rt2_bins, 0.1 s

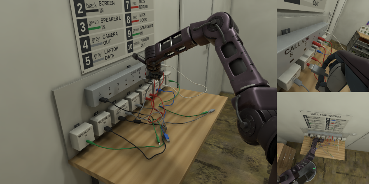R 212 -705 1072, 27 -28 -92, -71 -71 0, 5, tips 14 26 91, 17 50 92, 5 38 52, -8 37 46, -19 36 42. Base. Camera 447 191 1422, -18 -90 -40, -97 22 -5

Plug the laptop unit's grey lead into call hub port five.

0 130 127 126 128 127 125 255 128 128 128 128 128 128 128 128 128 128 128 128 128 128 128 128 128 128
